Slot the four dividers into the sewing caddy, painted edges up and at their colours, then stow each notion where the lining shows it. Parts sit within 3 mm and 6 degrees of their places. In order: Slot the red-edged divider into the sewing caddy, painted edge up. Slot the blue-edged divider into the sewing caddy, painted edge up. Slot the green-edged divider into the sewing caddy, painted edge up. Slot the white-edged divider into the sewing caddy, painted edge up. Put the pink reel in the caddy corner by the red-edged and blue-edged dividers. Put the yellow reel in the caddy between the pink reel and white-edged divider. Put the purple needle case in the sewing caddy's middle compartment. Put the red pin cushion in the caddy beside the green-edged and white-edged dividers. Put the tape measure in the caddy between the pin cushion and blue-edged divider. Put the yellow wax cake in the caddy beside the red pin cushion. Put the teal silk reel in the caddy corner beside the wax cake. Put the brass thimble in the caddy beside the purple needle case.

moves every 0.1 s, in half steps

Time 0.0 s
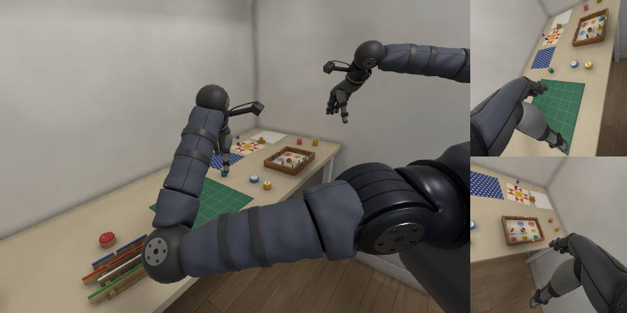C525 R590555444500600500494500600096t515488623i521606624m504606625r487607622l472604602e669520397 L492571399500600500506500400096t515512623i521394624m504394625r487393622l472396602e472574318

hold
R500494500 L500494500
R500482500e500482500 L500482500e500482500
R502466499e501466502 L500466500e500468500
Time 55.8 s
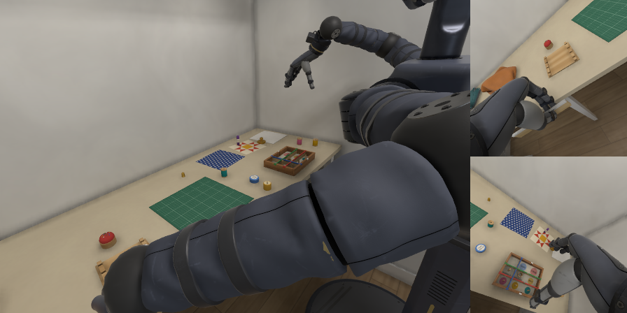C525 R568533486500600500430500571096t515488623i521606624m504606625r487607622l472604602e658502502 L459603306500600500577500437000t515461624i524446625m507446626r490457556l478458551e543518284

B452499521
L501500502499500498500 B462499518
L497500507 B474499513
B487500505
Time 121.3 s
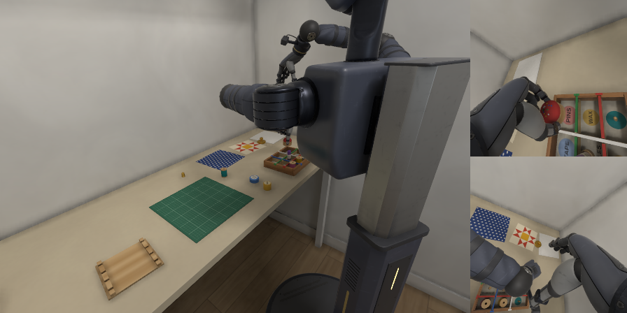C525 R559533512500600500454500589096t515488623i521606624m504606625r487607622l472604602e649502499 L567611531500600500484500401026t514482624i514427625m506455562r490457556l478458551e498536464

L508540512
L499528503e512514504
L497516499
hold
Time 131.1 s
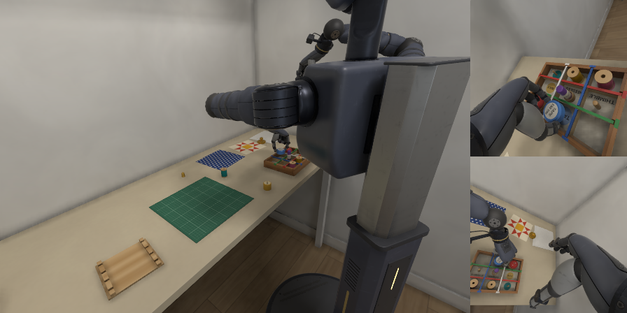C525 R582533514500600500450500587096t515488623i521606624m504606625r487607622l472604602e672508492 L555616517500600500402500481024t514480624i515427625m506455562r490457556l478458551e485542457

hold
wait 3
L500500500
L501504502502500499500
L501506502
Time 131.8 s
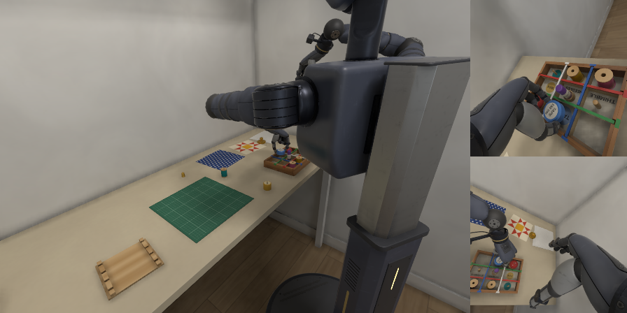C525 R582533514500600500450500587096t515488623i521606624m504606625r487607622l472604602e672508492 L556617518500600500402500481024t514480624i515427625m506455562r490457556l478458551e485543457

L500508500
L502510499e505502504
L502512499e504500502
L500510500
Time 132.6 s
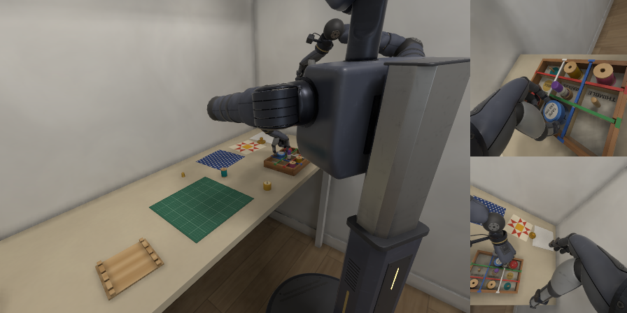C525 R582533514500600500450500587096t515488623i521606624m504606625r487607622l472604602e672508492 L556622518501600501402501481024t514480624i515427625m506455562r490457556l478458551e486546458

L500510500
L500510500
L499512498
L500512500
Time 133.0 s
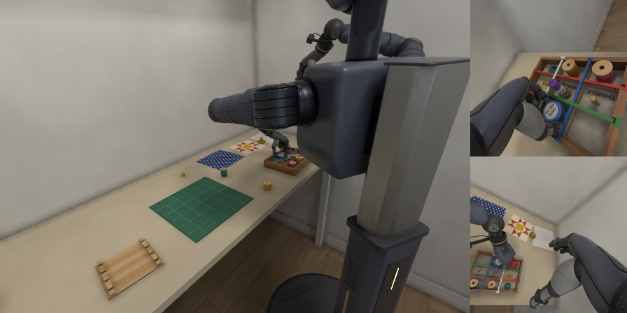C525 R582533514500600500450500587096t515488623i521606624m504606625r487607622l472604602e672508492 L556624518501600501402501481024t514480624i515427625m506455562r490457556l478458551e486547457

L498510501
L498508501
hold
hold
hold
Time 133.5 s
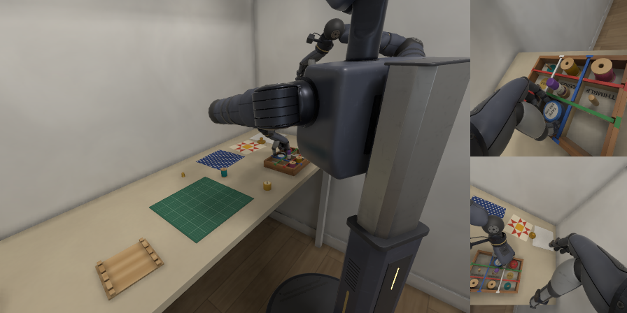C525 R582533514500600500450500587096t515488623i521606624m504606625r487607622l472604602e672508492 L556625518501600501402501481024t515480624i515427625m506455562r490457556l478458551e487548457

L498500501
L498498501
L496498501
hold
L496500501
L496504501
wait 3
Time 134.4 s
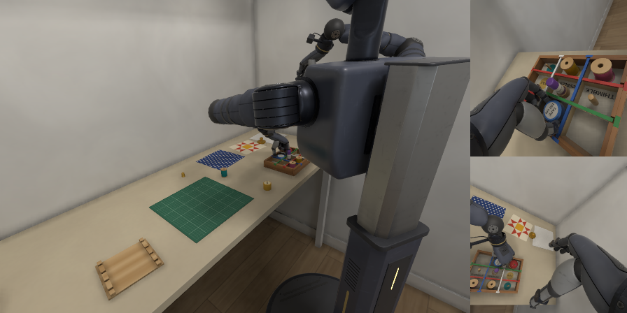C525 R582533514500600500450500587096t515488623i521606624m504606625r487607622l472604602e672508492 L556625517500600501402501481024t515479624i515427625m506455562r490457556l478458551e487548457

L497502502t500493499i501508499
Lt499500500i500501500
L497500502t500502500i500499500
Lt499503500i500498500
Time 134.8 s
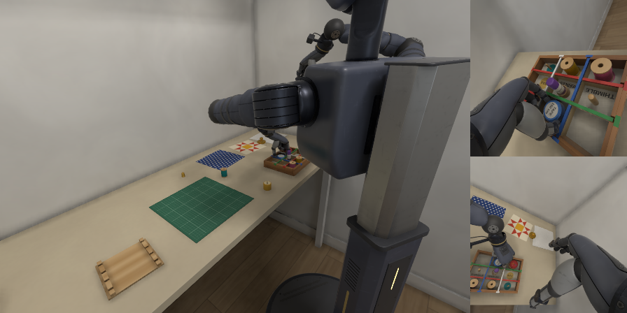C525 R582533514500600500450500587096t515488623i521606624m504606625r487607622l472604602e672508492 L556625518500600501402500481025t517480624i515425626m506455562r490457556l478458551e487548457

hold
hold
L498498501t498503500i500499500
Lt498504500
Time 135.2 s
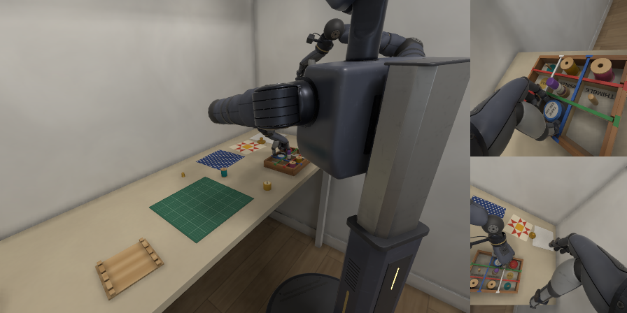C525 R582533514500600500450500587096t515488623i521606624m504606625r487607622l472604602e672508492 L556625517500600501402500481026t517480624i515424626m506455562r490457556l478458551e487548457

L497496502i500499500
L497494502t497504500
L498484501t497505500i499499499
L497470499
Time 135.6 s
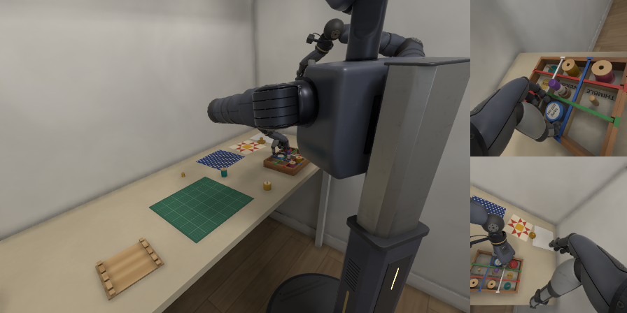C525 R582533514500600500450500587096t515488623i521606624m504606625r487607622l472604602e672508492 L555623518500600501402501481028t516482624i515423625m506455562r490457556l478458551e486547457

L495446492500502500500e482460498
L491432479500506500500e475448495
L482442450500514500500t500499500m500501504r500502504l501502502
L472462420498520501500t501498500m500502507r500501504l501503503
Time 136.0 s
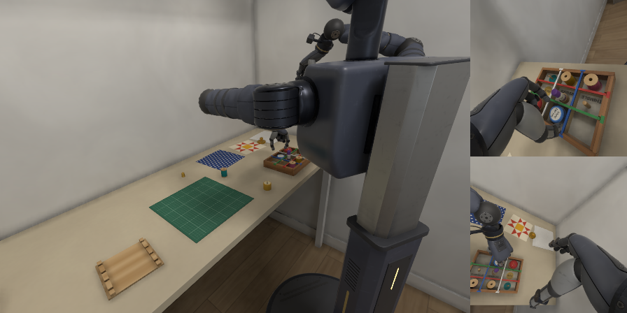C525 R582534514500600500450500587096t515488623i521606624m504606625r487607622l472604602e672508492 L552611510500600501401500488031t514485624i514423625m506456564r490458558l478459552e479538455

L462480401497526499500i501500501m500501509r500502507l501502505
L456494388497530499500m500501507e433488441
L454500382499530498500m500500505r500500504l500500502e438492438
L456500381498530501500r500500502l500500502e443496435
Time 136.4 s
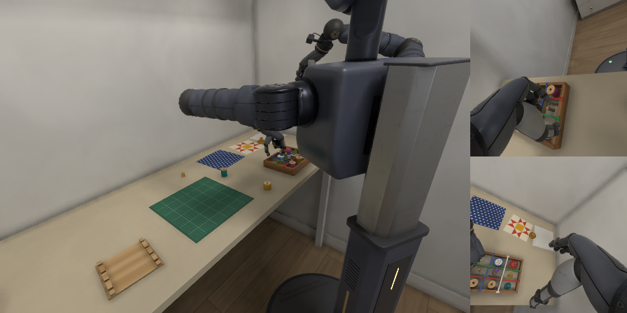C525 R582533514500600500450500587096t515488623i521606624m504606625r487607622l472604602e672508492 L543609489501600501400501507029t515483624i515423626m506457572r490459563l479461556e465535442

L456500381498530501500r500500502e449496433
L456504381497530499500l500500502e452496431
L457508390497530499500m500500501r500500502l500500502
L462514405498526501500r500501501
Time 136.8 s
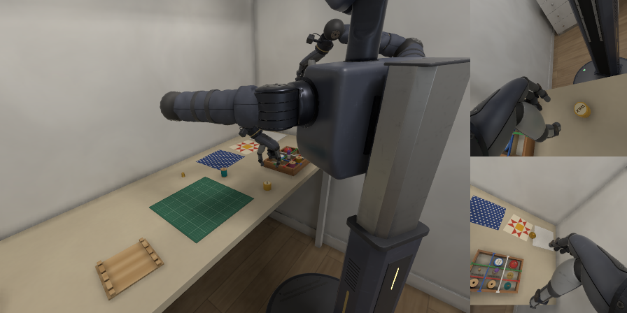C525 R582534514500600500450500587096t515488623i521606624m504606625r487607622l472604602e672508492 L534609464501600500404500529029t515483624i515423626m506457574r490459565l478461558e454535427

L473530434498518501500
L486544461498510501500
L495542482
L499530496
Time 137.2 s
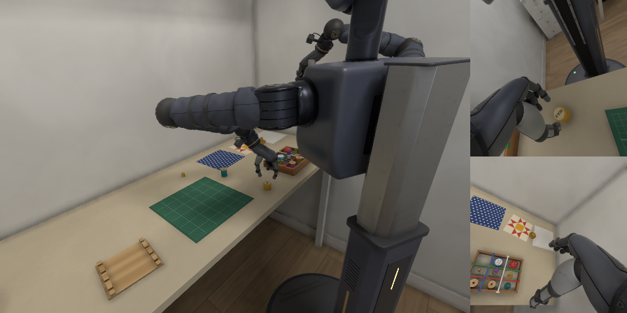C525 R582533514500600500450500587096t515488623i521606624m504606625r487607622l472604602e672508492 L530618453500600500407500537029t515483624i515423626m506457574r490460566l478461559e451538421

L500514500
hold
hold
L500506500
L500516500500502500500e505504508
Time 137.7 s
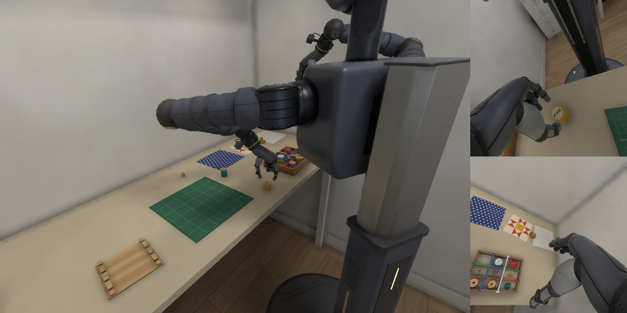C525 R582533514500600500450500587096t515488623i521606624m504606625r487607622l472604602e672508492 L530619454500600500407500537029t515483624i515423626m506457574r490460566l478461559e452540422

L503528501e505506511
L504534499
L503528501
L500518500
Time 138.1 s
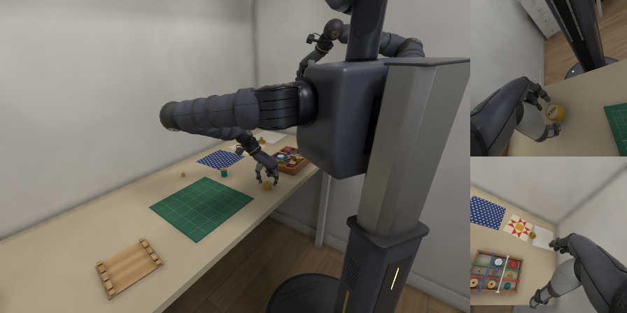C525 R582534514500600500450500587096t515488623i521606624m504606625r487607622l472604602e672508492 L530626454500600500407500538029t515483624i515423626m506457574r490460566l478461559e453542424

hold
hold
hold
Lt500496501i500506500
hold
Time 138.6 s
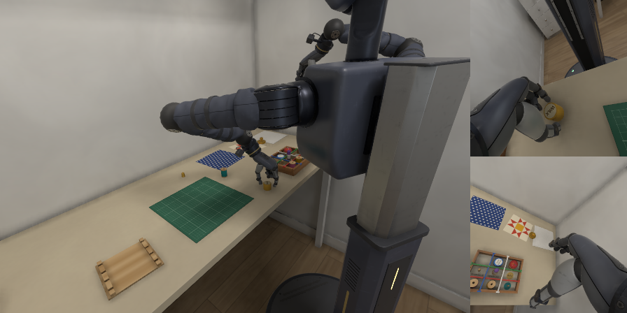C525 R582533514500600500450500587096t515488623i521606624m504606625r487607622l472604602e672508492 L530627454500600500407500538027t515483624i515424626m506457574r490460566l478461559e453543424

Lt500496500i500506499
Lt500495500i500506500
Lt500495500i500505500
Lt500496500
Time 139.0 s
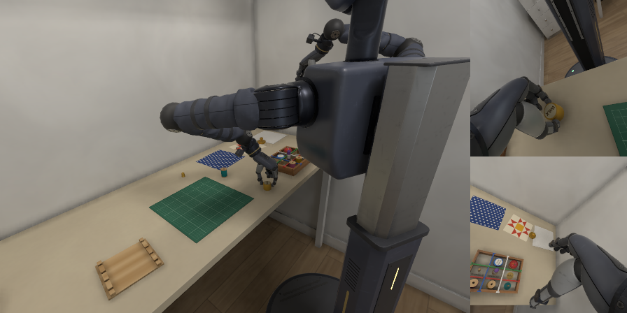C525 R582533514500600500450500587096t515488623i521606624m504606625r487607622l472604602e672508492 L530627454500600500407500538019t515477625i515431626m506457574r490460566l478461559e453543424

Lt500499500
Lt500495499i500506499m500500499r500500499
Lt501491497i501510497m500500497r500500497l501499498
Lt501488497i501512497
L500494500m500500497r500500497l501499497
